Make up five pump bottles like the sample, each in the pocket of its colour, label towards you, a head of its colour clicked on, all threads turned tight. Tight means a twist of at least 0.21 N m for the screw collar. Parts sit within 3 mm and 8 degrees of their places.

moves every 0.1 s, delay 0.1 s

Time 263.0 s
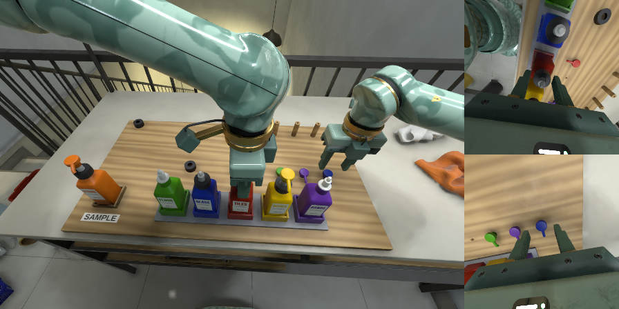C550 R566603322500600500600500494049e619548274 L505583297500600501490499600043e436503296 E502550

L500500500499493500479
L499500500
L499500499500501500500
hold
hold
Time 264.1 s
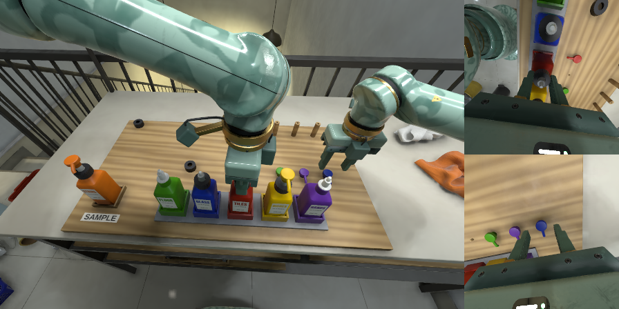C550 R566603322500600500600500494049e619548274 L505583297500600501524499597030e435507298 E502550

L500500500501562500500
L500500500501562499500
L500500500500562499500
L500500500500561500500
L501500499501561500500
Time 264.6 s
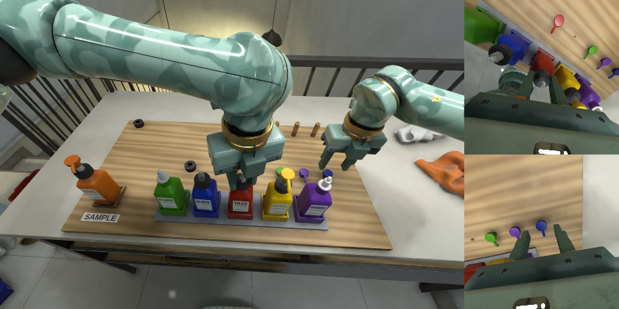C550 R566603322500600500600500494049e620548274 L505583297500600500598500519030e432522303 E502550

L501501499501561499500
L500501499500562499500
L500501499500562500500
L501501499500562500500
L501501499500562500500
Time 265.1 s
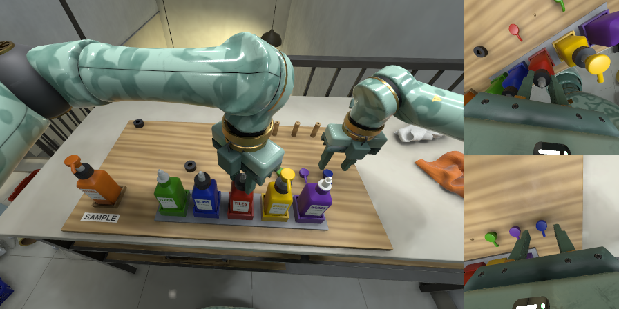C550 R566603322500600500600500494049e620548274 L505583297500600501560501420030e433535305 E502550

L501501499499562500500
L500501499499562500500e506530498
L500501499500561500500
L500501499500548499500
L501501499500525500500
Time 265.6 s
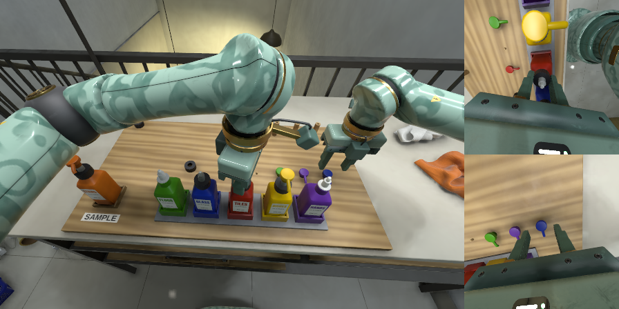C550 R566603322500600500600500494049e619548274 L505583297500600501454501411030e435550305 E502550

hold
hold
hold
hold
L500500499500499500513
hold
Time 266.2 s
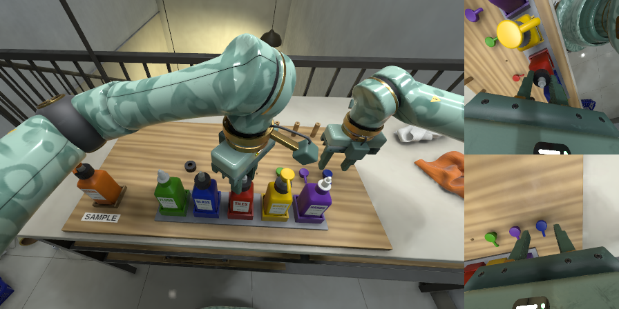C550 R566603322500600500600500494049e619548274 L505583297500600501436501423030e436552304 E502550

hold
hold
L500500499500486499500
L500500499500463499500
L500499499500445500500e493480503
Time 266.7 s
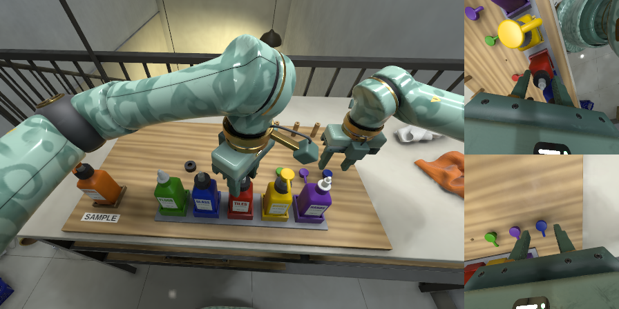C550 R566603322500600500600500494049e619548274 L505584297500600501448501415043e435549305 E502550

L500499500500439500500
L500499500500438500500
L499499500500439500500
L499499499500439500500
L500499500500439499500e497476498
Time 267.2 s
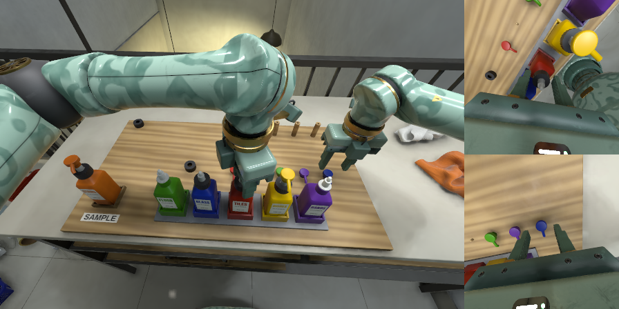C550 R566602322500600500600500494049e619548274 L505583297500600501542501409043e433538305 E502550

L500499500500438499500
L500499499500438500500
L500499499500439500500
L500499499500439500500
L499499500500439500500
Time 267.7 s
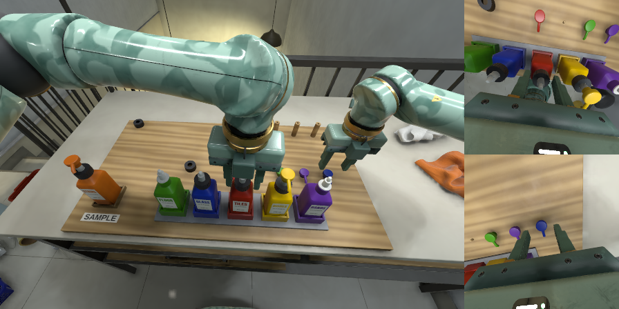C550 R566603322500600500600500494049e619548274 L505583297500600501599500510043e432521303 E502550

L499499500500439500500
L500499499499439500500
L500499499499439500500
L500499499500452500500
L500499499500475500500
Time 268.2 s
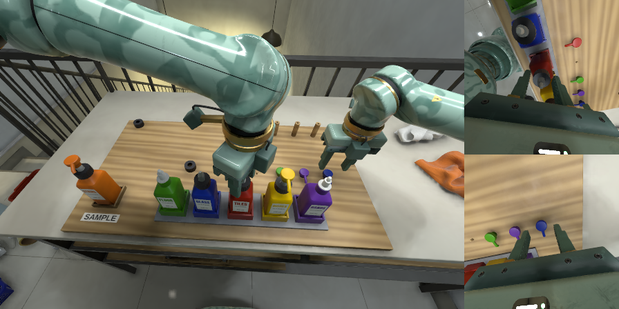C550 R566603322500600500600500494049e619548274 L505583297500600500545500589043e434509299 E502550

L500500499500493500479
hold
hold
hold
hold
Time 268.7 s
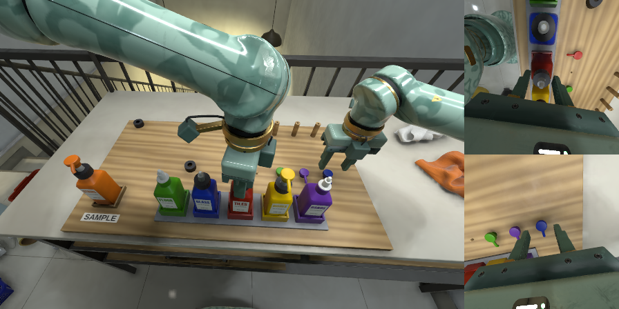C550 R566603322500600500600500494049e619548274 L505583297500600501524499597043e435507298 E502550

hold
hold
hold
L500499500500514500500
L500500500500537500500
L499500500500554500500
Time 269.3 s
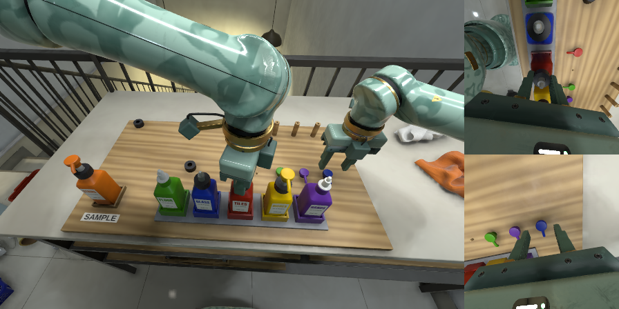C550 R566603322500600500600500494049e619548274 L505583297500600500547500588030e434510299 E502550

L499500500500560500500
L500500500500561500500
L500500499501562500500
L500500499500561499500
L500500500500561500500
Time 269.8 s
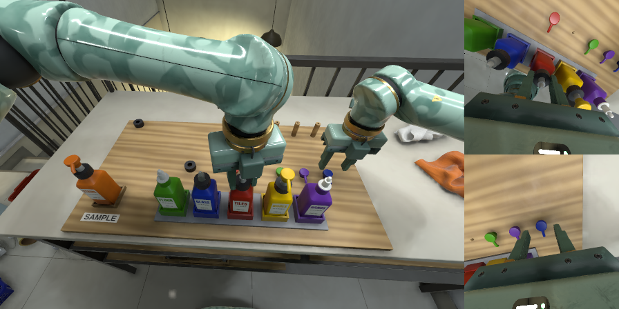C550 R566603322500600500600500494049e619548274 L505583297500600501600500509030e432522303 E502550

L500500500500561500500
L501501499500561500500
L500501499500561499500
L500500499500561499500
L500500499500561500500
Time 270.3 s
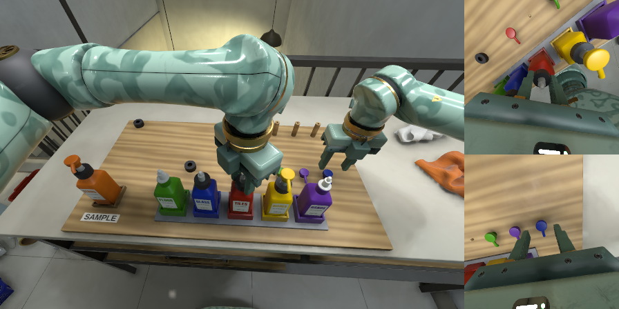C550 R566603322500600500600500494049e620548274 L505583297500600500542500409030e433538305 E502550

L501500499500562500500e506529499
L501500499500562500500
L500500499500562500500
L499501499500549500500
L500501499500526500500
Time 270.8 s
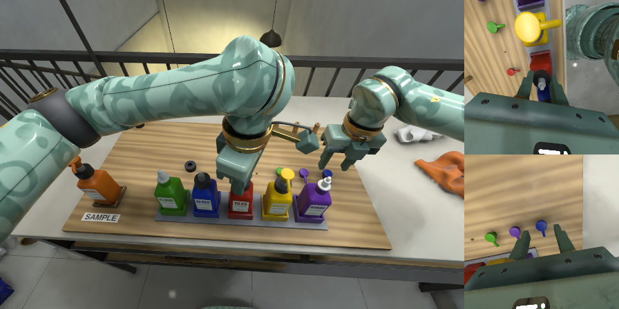C550 R566603322500600500600500494049e619548274 L505584297500600501443501418030e435551304 E502550

hold
L500500499500502500490
hold
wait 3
R500512500 L500500499500501500517
R499523500500500500489
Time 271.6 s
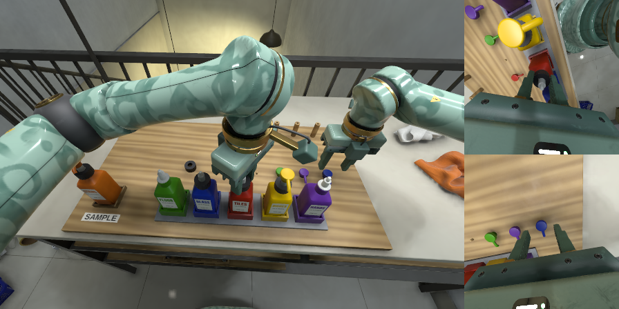C550 R566603322500600500600500494049e619549274 L505584297500600501438501421030e436552304 E502550

R499523499 L500499500
R500515499 L500497500500499500500
R500507499 L500491499500494500500
R500502499500500500475 L500485499500487499500
L500477500500479499500
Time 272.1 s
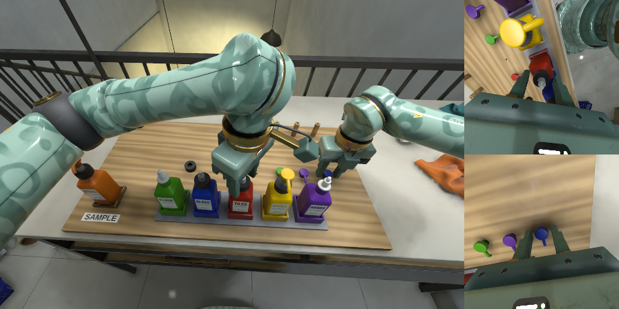C550 R566612322500600500600500494038e619553274 L505582297500600501441501419047e436550305 E502550

L497473502499473499500
L484478514499470498500e479478499
R500498500 L468487528499469498503
R499492500 L457498538500469498500
R499484500 L454504540500470499500
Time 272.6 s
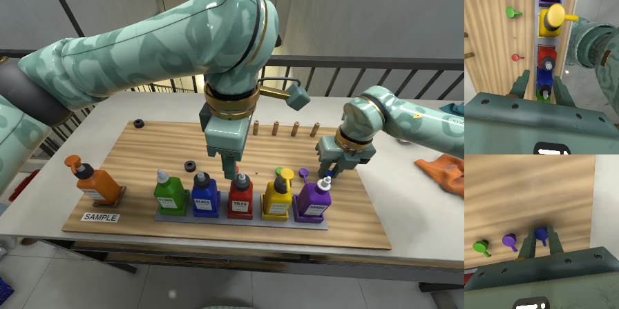C550 R566611322500600500600500494024e619552274 L496572305503600500490501400050e422538303 E502550

R497473498 L454509540500470499500
R492463497 L454510541500470499500
R481457494 L454512541501470499500
R471455491 L454513541501469499503
R462457489 L455514540502469499500
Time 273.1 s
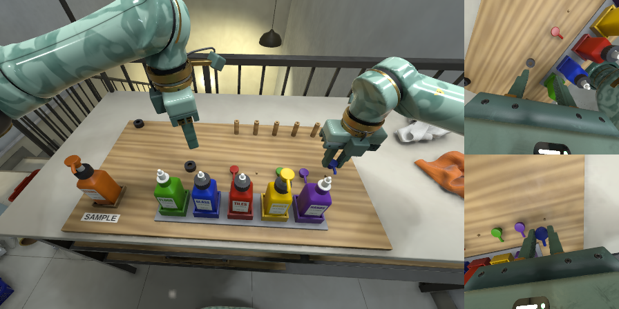C550 R562597321499600500600501494024e618546276 L474576325505600502539500408050e406541298 E502550

R456462487 L455514540502470499500
R452468486 L455515540502470499500
R451472485 L454516541502470500500
R449475485500500501500 L455517541502470500500
R448478485 L456518540502470500503
